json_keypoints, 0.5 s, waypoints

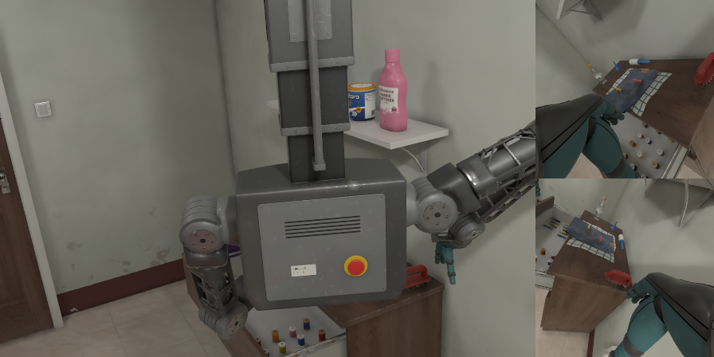R 325 -384 275, 0 0 -100, 100 0 0, 96, tips 15 -12 123, 21 106 124, 4 106 125, -13 107 122. L 459 -8 268, 0 0 -100, -100 0 0, 96, tips 15 12 123, 21 -106 124, 4 -106 125, -13 -107 122. Base. Camera -1059 86 1094, 94 1 -34, -2 -100 -9
{"right": {"points": [324.7, -383.7, 394.7, 266.9, -383.5, 274.6, 382.9, -383.5, 274.8], "thumb": [14.9, -12.0, 123.1], "index": [21.1, 105.6, 124.2], "middle": [3.9, 106.3, 125.3], "ring": [-12.6, 106.7, 121.6]}, "left": {"points": [459.4, -8.7, 387.5, 401.4, -8.5, 267.5, 517.4, -8.5, 267.5], "thumb": [15.0, 12.0, 123.1], "index": [21.1, -105.6, 124.2], "middle": [4.0, -106.2, 125.3], "ring": [-12.6, -106.9, 121.5]}, "base": [0.0, 0.0, 0.000]}

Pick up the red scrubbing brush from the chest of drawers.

{"right": {"points": [324.8, -383.6, 394.6, 266.8, -383.5, 274.6, 382.8, -383.5, 274.6]}, "left": {"points": [459.4, -8.5, 387.6, 401.4, -8.5, 267.6, 517.4, -8.5, 267.6]}, "base": [143.2, 67.5, -0.221]}
